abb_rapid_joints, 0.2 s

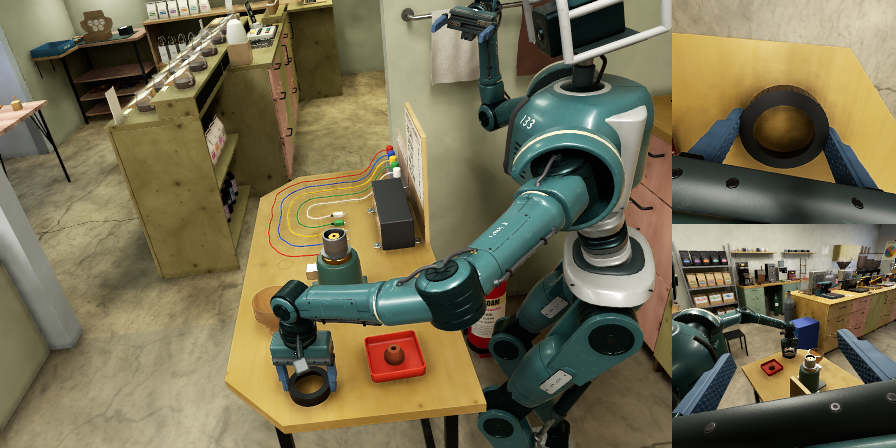R joints 50 44 24 117 -53 90 -16, 306 -244 521, 19 98 -7, 96 -18 21, 110. L joints 72 64 -90 74 -94 73 114, 479 470 16, 0 1 -100, 97 24 0, 84. Torso joints 406. Base. Camera 87 1086 798, 36 -78 -51, -93 -35 -12
T_ROB_R: MoveAbsJ [50.4,44.1,23.6,117.0,-52.7,89.7,-15.8], vmax, fine, tool0;
T_ROB_R: g_MoveTo 110.0;
T_ROB_L: MoveAbsJ [72.0,64.4,-89.5,74.1,-93.7,73.0,114.4], vmax, fine, tool0;
T_ROB_L: g_MoveTo 83.8;
Set_torso [405.8];
Set_base [0.0,0.0,0.0];

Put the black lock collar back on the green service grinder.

T_ROB_L: g_MoveTo 43.7;
Set_base [-0.2,-0.1,0.0];
